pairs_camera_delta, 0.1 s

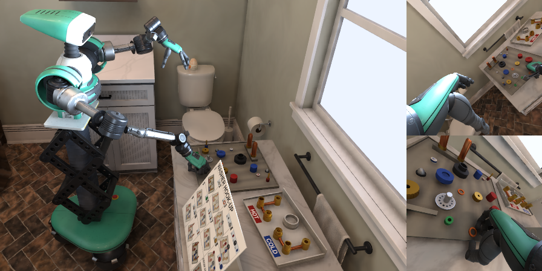R -24 189 1649, -4 83 56, 97 16 -16, 17, tips 17 24 106, 17 69 106, 6 44 74, -10 40 66, -21 39 60. L -143 -344 1649, -5 83 56, -100 -4 -2, 96, tips 15 12 123, 21 -106 124, 4 -106 125, -13 -107 122, -28 -104 102. Base. Camera 1884, 4 -83 -56

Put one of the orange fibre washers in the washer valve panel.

R: position x=-1 y=-1 z=-1 rotation rx=+0.0 ry=-0.2 rz=+0.2 grip=+1 thumb thumb_x=+0 thumb_y=+0 thumb_z=+0 index index_x=+0 index_y=+1 index_z=+1 middle middle_x=+0 middle_y=+0 middle_z=+0 ring ring_x=+0 ring_y=+0 ring_z=+0 little little_x=+1 little_y=+0 little_z=-1 | L: position x=+1 y=+0 z=+0 | base forward=+0 left=+0 turn_left=+0.0
